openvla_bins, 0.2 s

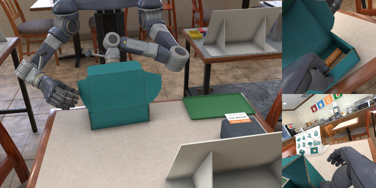R -239 6 1052, 91 35 23, 12 32 -94, 55, tips 15 14 125, 21 83 125, 4 83 125, -12 84 121, -27 86 109. L -127 12 1233, 4 87 50, -6 -49 87, 0, tips 16 -41 124, 18 -54 124, 5 -52 125, -12 -50 121, -27 -51 109. Base. Camera 1428, -4 -87 -50

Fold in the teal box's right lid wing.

137 127 134 140 104 121 159 128 127 128 128 128 128 128 128 128 128 128 128 128 128 128 128 128 128 128 128 128 1 128 128 128 128 128 128 128 128 128 128 128 128 128 128 128 128 128 128
